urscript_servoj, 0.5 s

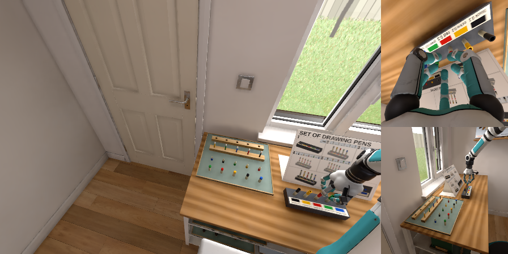R joints 34 32 102 1 44 -43, 517 -300 132, 3 -1 -100, 99 15 3, 31, tips 0 -23 146, 22 -7 146, 13 19 146, -14 19 147, -22 -7 146. Torso joints 693. Base. Camera 22 208 845, 70 21 -68, 28 -96 0
servoj([0.5884, 0.5597, 1.7820, 0.0201, 0.7676, -0.7540])
rq_move(205)
set_thumb([0.000, -0.023, 0.146])
set_index([0.022, -0.007, 0.146])
set_middle([0.013, 0.019, 0.146])
set_ring([-0.014, 0.019, 0.147])
set_little([-0.022, -0.007, 0.146])
set_torso([0.693])
set_base([0.000, 0.000, 0.0000])

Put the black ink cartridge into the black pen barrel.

servoj([0.3572, 0.4824, 1.9053, 0.0110, 0.7324, -0.5166])
set_thumb([0.000, -0.024, 0.146])
set_middle([0.014, 0.019, 0.147])
set_little([-0.022, -0.007, 0.147])
set_base([0.000, 0.000, -0.0002])
